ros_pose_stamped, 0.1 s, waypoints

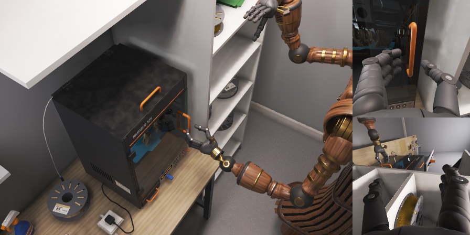R 579 73 752, 11 90 -41, 6 41 91, 126, tips 0 -75 145, 23 74 147, 0 74 147, -23 74 147. L 680 376 302, 97 -20 16, -20 -98 0, 43, tips 0 31 145, 23 -30 146, 0 -30 146, -23 -30 146. Camera 140 1212 1611, 39 -51 -77, -82 -57 -3
right_pose: {position: {x: 0.5788, y: 0.0725, z: 0.7515}, orientation: {x: 0.056, y: 0.839, z: 0.540, w: 0.030}}
right_gripper: {position: 0.1261}
right_thumb: {thumb_x: 0.0000, thumb_y: -0.0753, thumb_z: 0.1451}
right_index: {index_x: 0.0230, index_y: 0.0737, index_z: 0.1467}
right_middle: {middle_x: 0.0000, middle_y: 0.0737, middle_z: 0.1467}
right_ring: {ring_x: -0.0230, ring_y: 0.0737, ring_z: 0.1467}
left_pose: {position: {x: 0.6802, y: 0.3763, z: 0.3016}, orientation: {x: 0.643, y: -0.068, z: 0.759, w: 0.077}}
left_gripper: {position: 0.0433}
left_thumb: {thumb_x: 0.0000, thumb_y: 0.0313, thumb_z: 0.1452}
left_index: {index_x: 0.0230, index_y: -0.0298, index_z: 0.1463}
left_middle: {middle_x: 0.0000, middle_y: -0.0297, middle_z: 0.1463}
left_ring: {ring_x: -0.0230, ring_y: -0.0297, ring_z: 0.1463}

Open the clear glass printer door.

right_pose: {position: {x: 0.5787, y: 0.0725, z: 0.7515}, orientation: {x: 0.056, y: 0.839, z: 0.540, w: 0.030}}
right_index: {index_x: 0.0230, index_y: 0.0736, index_z: 0.1468}
right_middle: {middle_x: 0.0000, middle_y: 0.0736, middle_z: 0.1468}
right_ring: {ring_x: -0.0230, ring_y: 0.0736, ring_z: 0.1468}
left_pose: {position: {x: 0.6914, y: 0.3735, z: 0.3031}, orientation: {x: 0.652, y: -0.065, z: 0.752, w: 0.073}}
left_gripper: {position: 0.0443}
left_thumb: {thumb_x: 0.0000, thumb_y: 0.0320, thumb_z: 0.1454}
left_index: {index_x: 0.0230, index_y: -0.0303, index_z: 0.1464}
left_middle: {middle_x: 0.0000, middle_y: -0.0303, middle_z: 0.1464}
left_ring: {ring_x: -0.0230, ring_y: -0.0303, ring_z: 0.1464}
